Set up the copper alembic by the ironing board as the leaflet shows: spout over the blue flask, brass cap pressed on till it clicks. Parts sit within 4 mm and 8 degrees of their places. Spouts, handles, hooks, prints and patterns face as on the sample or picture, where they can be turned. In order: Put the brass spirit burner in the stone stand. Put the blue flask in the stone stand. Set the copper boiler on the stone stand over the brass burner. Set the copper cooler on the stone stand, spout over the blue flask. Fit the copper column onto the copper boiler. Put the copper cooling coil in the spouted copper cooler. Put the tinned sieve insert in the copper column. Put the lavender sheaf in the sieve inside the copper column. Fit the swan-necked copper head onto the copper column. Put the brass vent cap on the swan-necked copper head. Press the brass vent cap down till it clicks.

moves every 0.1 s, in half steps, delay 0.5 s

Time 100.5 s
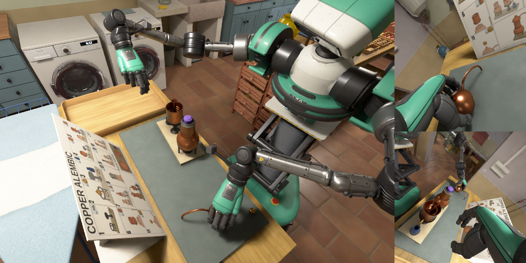C547 R453614408502600499551498414040t515520624i524574626m507574625r490540566l478539560e501599465 L524662313500600500548500588062t515490625i521414626m504412625r487419622l472418609e610593299

L473414567502538501500e486464511
L473422573500540500500e480470515
L470428579500542500500e476470520
L469434582502542501500t501466493r501504499
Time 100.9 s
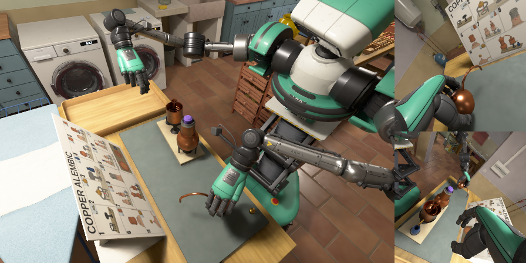C547 R453614408502600499551498414040t515520624i524574626m507574625r490540566l478539560e501599465 L522645318499600500561500580062t515490625i521414626m504412625r487420622l472418609e612585298

L467438586501542503500
L466444588501542503500
L464448592501540503500
L464454593502538501500e454484543
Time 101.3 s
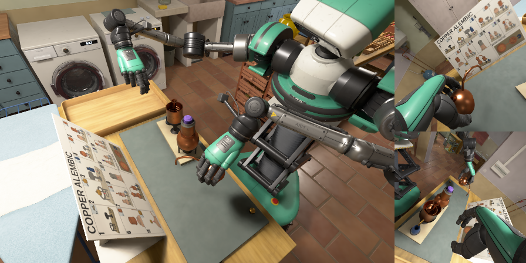C547 R453614408502600499551498414040t515520624i524574626m507574625r490540566l478539560e501599465 L516627333499600501581500558062t515490625i521414626m504412625r487420622l472418609e609578301

L463462595502536501500e454486547
L465472596501532503500e452494551
L469486587501526503500e454498552
L478510562502518501500
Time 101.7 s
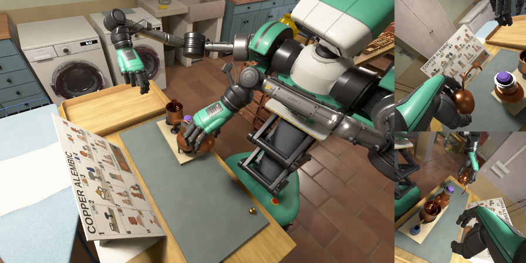C547 R453614408502600499551498414040t515520624i524574626m507574625r490540566l478539560e501599465 L508614352499600501595500530062t515490625i521414626m504412625r487420621l472418609e602573306

L486520535502510501500
L496522514500506500500
L501514503t500467493r500503500
L502508501501500503500
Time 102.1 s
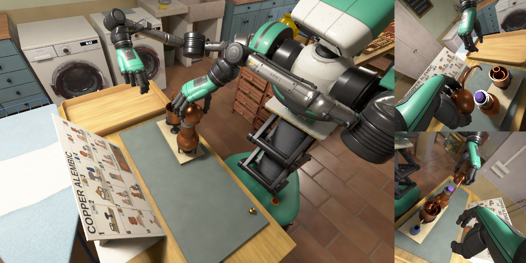C547 R453614408502600499551498414040t515520624i524574626m507574625r490540566l478539560e501598465 L500607373499600502600501504062t515490625i521414626m504412625r487420621l472418609e591571317

hold
L501500498
hold
hold
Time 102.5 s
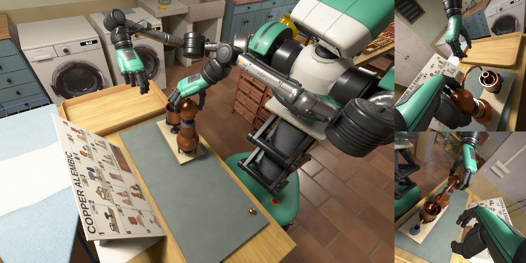C547 R453614408502600499551498414040t515520624i524574626m507574625r490540566l478539560e501599465 L497611380500600502600500496062t515490625i521414626m504412625r487420621l472418609e586573322

hold
hold
hold
hold
hold
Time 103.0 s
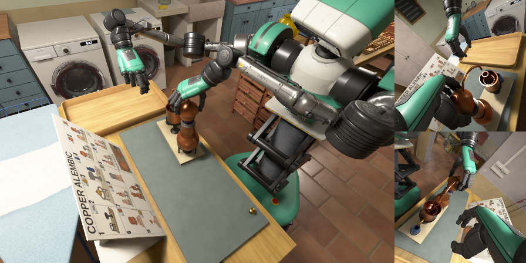C547 R453614408502600499551498414040t515520624i524574626m507574625r490540566l478539560e501599465 L497612380499600503600501497062t515490625i521414626m504412625r487420622l472418609e586574322

L502496501
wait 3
L502502501499502497500
L502506501499506497500
L502510501
L500514500500502500500
L500516500500502500500
L502512501
L502508501
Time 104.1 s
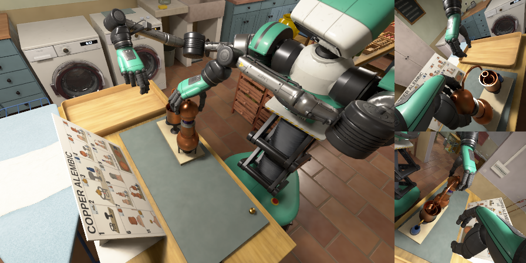C547 R453614408502600499551498414040t515520624i524574626m507574625r490540566l478539560e501599465 L498612380500600503600501496062t515490625i521414626m504412625r487420622l472418609e586574322

L502506501
L500506500
L500504500
L502506501
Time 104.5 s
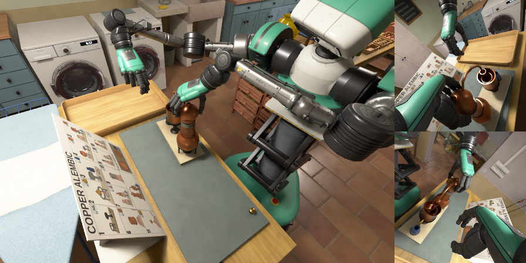C547 R453614408502600499551498414040t515520624i524574626m507574625r490540566l478539560e501599465 L498616380500600502600500493062t515490625i521414626m504412625r487420622l472418609e586576321

L502510501t500475496i500515499m501510499r501503500
L500508500t500491500i500505500m500503500r500501500
L500504500t500501500i500499500m500499500r500499500
Lt500501500i499498500m500499500r500498500l500498500
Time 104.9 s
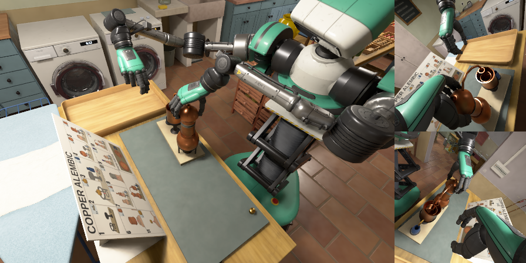C547 R453614408502600499551498414040t515520624i524574626m507574625r490540566l478539560e501599465 L498618380500600502600500493062t515490625i521414626m504412625r487420622l472418609e586577321

Lt500501500i500498500m500498500r500497500l500497500
Lt500501500i500498500m500498500r500497500l500496500
Lt500506500i500494500m500494500r500493500l500494500
L502498501t500510500i500491500m500492500r500488500l501492498
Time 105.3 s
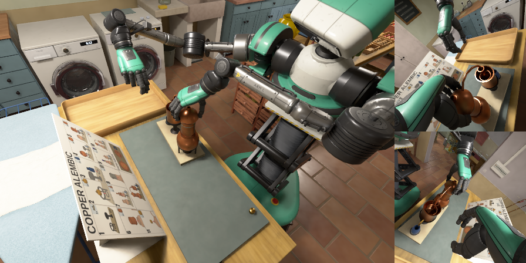C547 R453614408502600499551498414040t515520624i524574626m507574625r490540566l478539560e501599465 L498620380500600502600500493063t515491625i522414626m504412625r487419622l472418609e586578321

Lt500507500i500494500m500495500
Li500499500m500499500l500495498
Lt500499500i500502500m500502500l500496499
L500496500
L500486500
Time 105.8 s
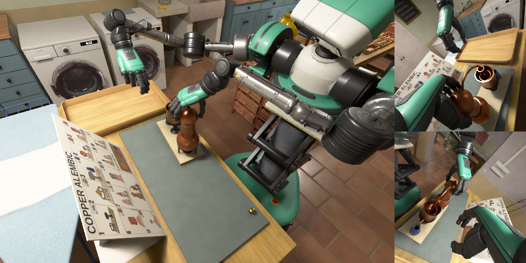C547 R453614408502600499551498414040t515520624i524574626m507574625r490540566l478539560e501599465 L498620380500600502600500493071t515495625i521410626m504408626r487415622l472412609e586578321

L500470500e500482504
L500450500e501472507
L503434497t500498500i500501500m500502500r500503500l500502501e500470509
L512434488500502500500t500493500i500507500m500508500r500508500l500507503e507474499
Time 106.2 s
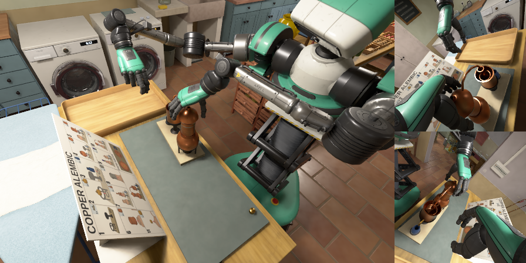C547 R453614408502600499551498414040t515520624i524574626m507574625r490540566l478539560e501599465 L498620381500600502600500493082t515502625i521405626m504404626r487405622l472405607e586578321

L522450475500504500500t500489500i500510500m500512500r500512500l500511502e520482481
L542482451500508500500t500489500i500510500m500512500r500512500l500511502e540500452
L560512431500512500500t500490500i500510500m500512500r500512500l500511500e562518427
L569530422500516500500t500490500i500511500m500512500r500512500l500511500
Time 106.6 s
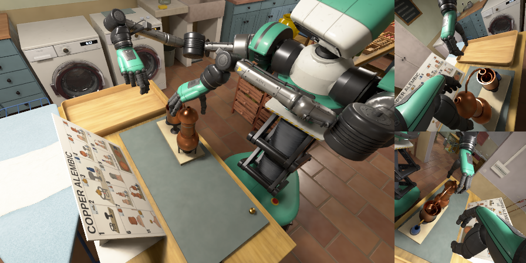C547 R453614408502600499551498414040t515520624i524574626m507574625r490540566l478539560e501599465 L498614380500600502600500493081t515501625i521406626m504405626r487405622l473404607e586574322

L571540423499518497500t500491500i500511500m500512500r500511500l500511500
L567544425499520497500t500490500i500506500m500506500r500505500l500504500
L567548427500520500500t500496500i500506500m500504500r500504500l500503500
L567552427500520500500t501493499i500506499m500503499e590540453
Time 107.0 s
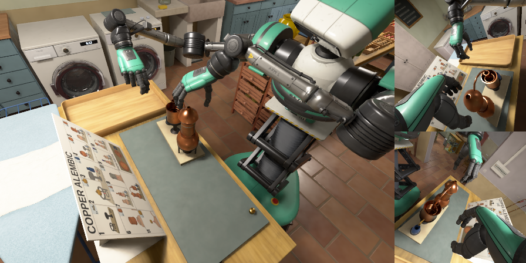C547 R453614408503600499551498414040t515520624i524574626m507574625r490540566l478539560e501599465 L503604375500600502599500490061t515491625i521415626m504416626r487416622l473415609e591571317

L567554427499522497500t500498500i500503500m500502500e590536462
L564556428499522497500t500494499i500504499m500502499e588536472
L562560432500522500500t500499500i500499500m500499500e586538480
L560562433500520500500m500499500e583534488
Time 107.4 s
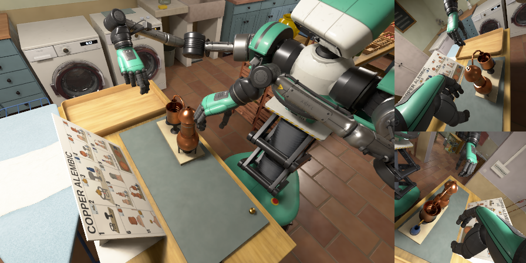C547 R453614408502600499551498414040t515520624i524574626m507574625r490540566l478539560e501599465 L518611358500600501597500477036t515480625i521427626m504430626r487429622l473427609e608579301

L559566435501520498500t500502500e576532493
L555570437500520500500
L553576443498518499500t500501500
L546580448498516499500
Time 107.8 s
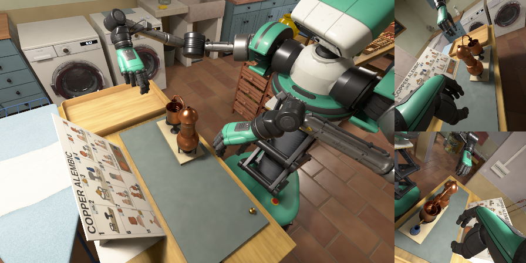C547 R453614408502600499551498414040t515520624i524574626m507574625r490540566l478539560e501599465 L532623342500600501592500462028t515475624i521432625m504432625r487431622l473429609e627588293

L540584457498514499500
L528574469500512500500
L515558483500508500500
L506538492
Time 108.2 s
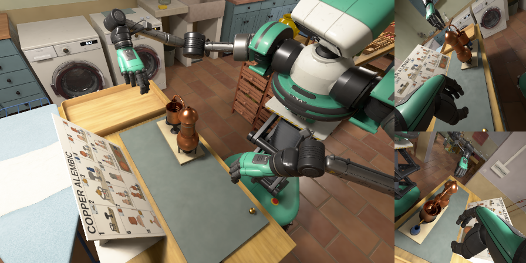C547 R453614408502600499551498414040t515520624i524574626m507574625r490540566l478539560e501599465 L545638328500600501586501448028t515475624i521431625m504431625r487431622l473429609e645595291

L503522499500502500500
L502510501
L500504500
hold
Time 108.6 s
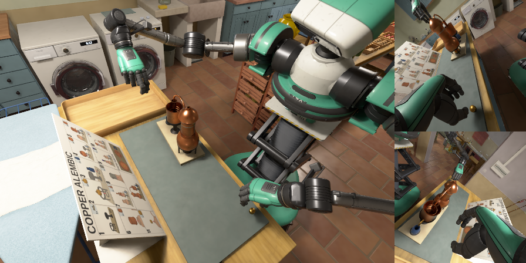C547 R453614408502600499551498414040t515520624i524574626m507574625r490540566l478539560e501599465 L554655318500600501579500439029t515475624i521431625m504431625r487431622l473429609e653601292

hold
hold
L502506501498500499500e501494498
L504514502
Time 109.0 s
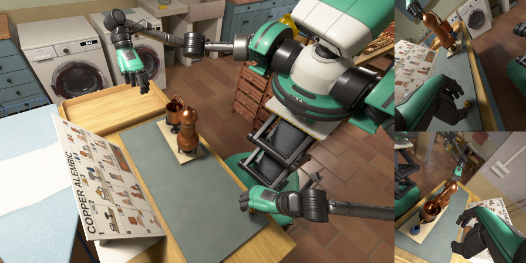C547 R453614408502600499551498414040t515520624i524574626m507574625r490540566l478539560e501599465 L554661317500600501578500438029t515475624i521431625m504431625r487431622l473429609e654603293

L504518502497500501500
L504522502
L502520501
L500516500t500498500i500502500m500503500r500503500l500503500
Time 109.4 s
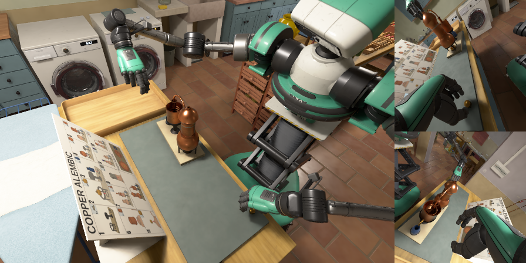C547 R453614408502600499551498414040t515520624i524574626m507574625r490540566l478539560e501599465 L554662317500600501578500438029t515475624i521431625m504431625r487431622l473429609e654603293

L500512500t500492500i500508500m500508500r500505500l500508500
L500508500t500498500i500501500m500501500l500506500
Lt500494499i500503499m500501499r500505500l500505500
Lt500498500i500504500m500504500r500504500l500504500
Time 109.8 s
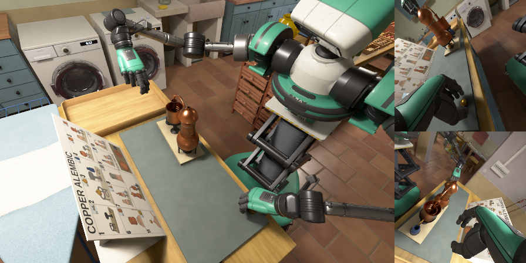C547 R453614408502600499551498414040t515520624i524574626m507574625r490540566l478539560e501599465 L555666317500600499578499438029t515475624i521431625m504431625r487431622l473429609e654603293

Lt500497500i500504500m500504500r500504500
Lt500498501i500503501m500504501
Lt500499500i500503500m500501500
L500496500t500497499i500502499r500504500l500503500
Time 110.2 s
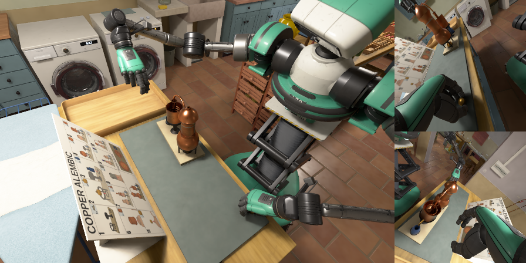C547 R453614408502600499551498414040t515520624i524574626m507574625r490540566l478539560e501599465 L555669317500600499578499438020t515471624i521435625m504435625r487436622l472435609e653604293

L502488501t500493498i500503499m500502499
L500474500t501489496i499504498m500503498
L499456502500502500500t501491497
L496438505t501491497i499506498m501505498r500501500l500502500
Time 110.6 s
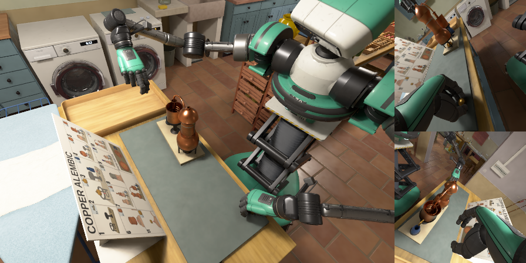C547 R453614408502600499551498414040t515520624i524574626m507574625r490540566l478539560e501599465 L555669317500600499578499438015t515468624i521439625m504438625r487440622l472439610e653604293

L488422512500502500500t500492498
L481410522501504498500e477470494
L472408531501504498500
L465410539500504500500
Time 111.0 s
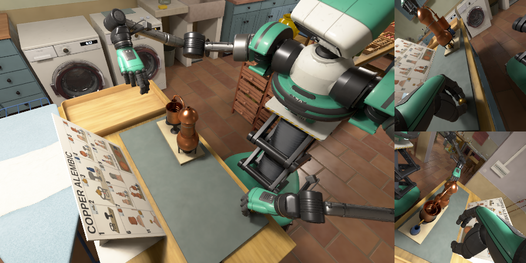C547 R453614408502600499551498414040t515520624i524574626m507574625r490540566l478539560e501599465 L555665317500600499578499438012t515466623i521440625m504438625r487444622l472441609e654604293

L459418547500506500500
L452424551500506500500
L447430557500506500500e426472503
L446434561e423468509
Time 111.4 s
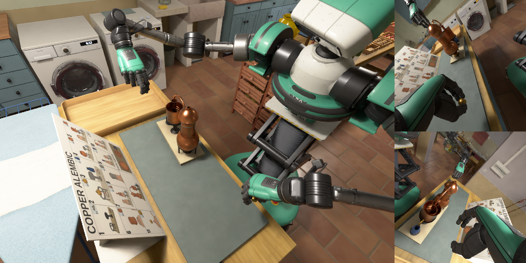C547 R453614408502600499551498414040t515520624i524574626m507574625r490540566l478539560e501599465 L552647321500600499577499436012t515466624i521441625m504439625r487445622l472443609e652599292

L445442563502504501500t501490497i500504499e423472515
L443446566502506501500e419474522
L440450567500506500500e417474528
L438454568500506500500e418472535
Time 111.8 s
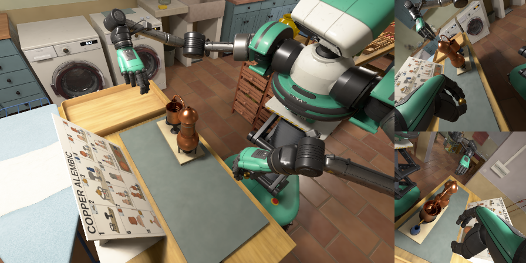C547 R453614408502600499551498414040t515520624i524574626m507574625r490540566l478539560e501599465 L542630331500600499574499433012t515467624i521441625m504439625r487445622l472443609e639594291

L437460570502506501500e419474542
R500498500 L436460572501504503500
L435466574499504502500
L435470574499504502500
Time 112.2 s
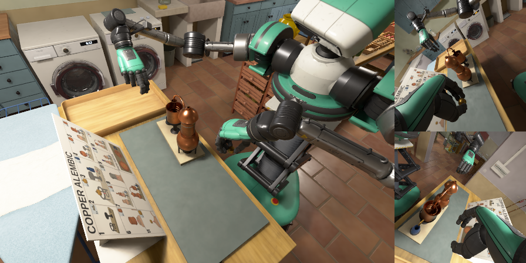C547 R453614408502600499551498414040t515520624i524574626m507574625r490540566l478539560e501599465 L530617345501600500571499430011t515466624i521440625m504439625r487445622l472443609e622587294

L436478572501504503500e433480564
L441484565e442482564
L452494551499502502500e454488556
L465502537
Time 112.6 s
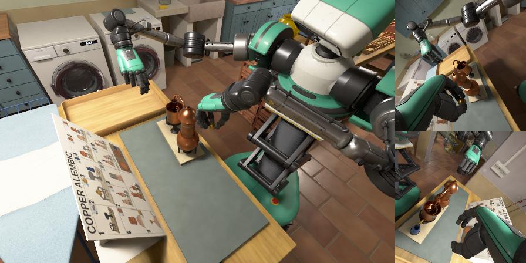C547 R453614408502600499551498414040t515520624i524574626m507574625r490540566l478539560e501598465 L515608361501600500568500427011t515466624i521440625m504439625r487445622l472443609e604582303

L482510520502500501500
L495510506
L498508499
hold
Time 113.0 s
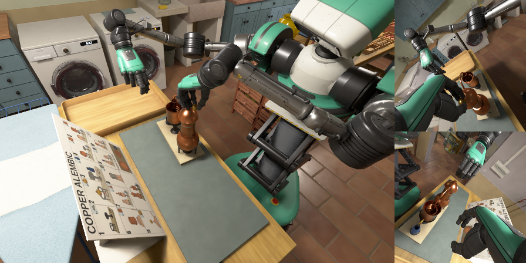C547 R453614408502600499551498414040t515520624i524574626m507574625r490540566l478539560e501599465 L503604374501600501566500425011t515466624i521440625m504439625r487445622l472443609e589577318

hold
L502500501
hold
hold
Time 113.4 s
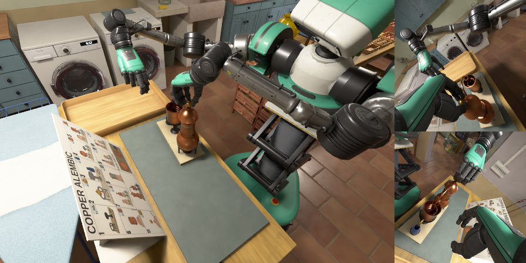C547 R453614408502600499551498414040t515520624i524574626m507574625r490540566l478539560e501599465 L498606380501600501566500425011t515466624i521440625m504439625r487445622l472443609e584577323

hold
L502500501497500503500
L503500499495500506500
L504502500
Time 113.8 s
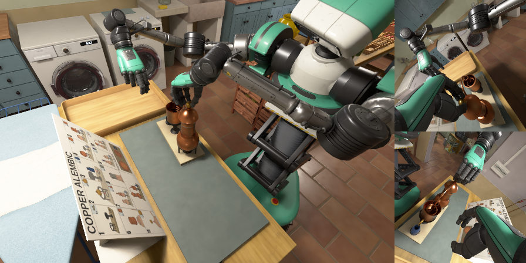C547 R453614408502600499551498414040t515520624i524574626m507574625r490540566l478539560e501599465 L498606380501600501566500425011t515466624i521440625m504439625r487445622l472443609e584578323

L503502499498500504500
L502504501
hold
L500504500
L500504500
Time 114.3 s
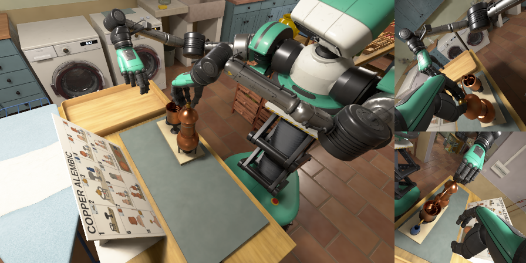C547 R453614408502600499551498414040t515520624i524574626m507574625r490540566l478539560e501599465 L498606380498600499566500425011t515466624i521440625m504439625r487445622l472443609e585578322

L500506500
L502508501t500493498i500503499
L502510501t500498500i500501500m500501500
L500508500t500501500i500499500m500499500r500499500l500499500
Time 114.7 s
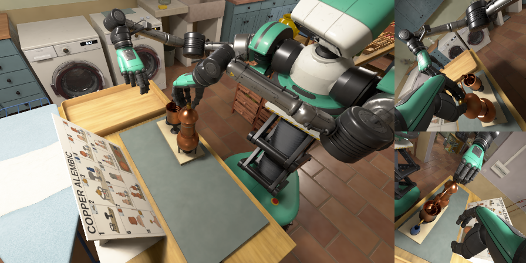C547 R453614408502600499551498414040t515520624i524574626m507574625r490540566l478539560e501599465 L499607380497600498566501425011t515466624i521440625m504439625r487445622l472443609e585578322

L500502500t500501500i500498500m500499500r500498500l500498500
Lt500502500i500498500m500498500r500497500l500497500
Lt500502500i500497500m500497500r500497500l500497500
Lt500506500i500494500m500494500r500493500l500493500
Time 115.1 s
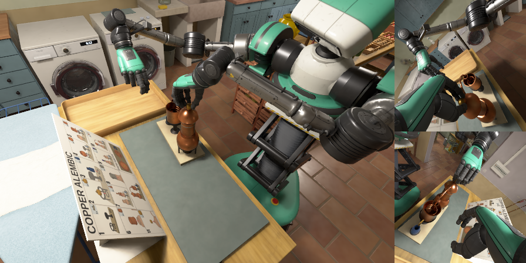C547 R453614408502600499551498414040t515520624i524574626m507574625r490540566l478539560e501599465 L499608380497600498566501425011t516466624i521440625m504439625r487445622l472443609e585579321

Li500494500r500492500l501492500
L500496500r500491500l501492500
L500488500l500493500
L502480501t500501500
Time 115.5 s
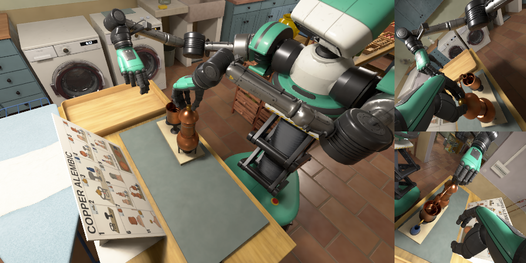C547 R453614408502600499551498414040t515520624i524574626m507574625r490540566l478539560e501599465 L499609380497600498566501425015t515468624i521439625m504437625r487443622l472441609e585579321

L502476501l500498500
L500478500
L500486500
hold
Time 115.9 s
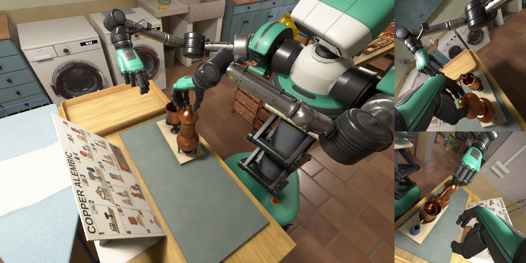C547 R453614408502600499551498414040t515520624i524574626m507574625r490540566l478539560e501599465 L499609380497600498566501425027t515474624i521432625m504432625r487434622l473433610e585579321

hold
hold
Lt504499501i500495501m500499500
Lt528485498i501477500m500488503r500494501l500499500
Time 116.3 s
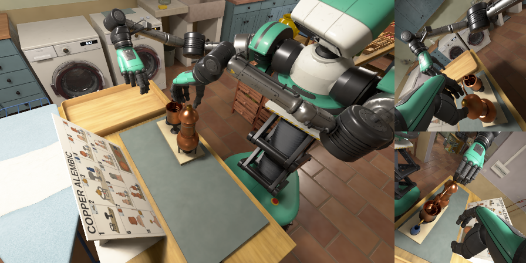C547 R453614408502600499551498414040t515520624i524574626m507574625r490540566l478539560e501599465 L499605380497600498566501425028t515474624i521432625m504431625r487432622l472429610e585577322

Lt547466485i503450491m499458502r499473502l496489499
Lt546448468i504441479m500431487r497454496l493477496
Lt521441457i504453476m500434477r496442483l490461485
Lt495452463i503473480m501457474r497452476l492463481
Lt487472479
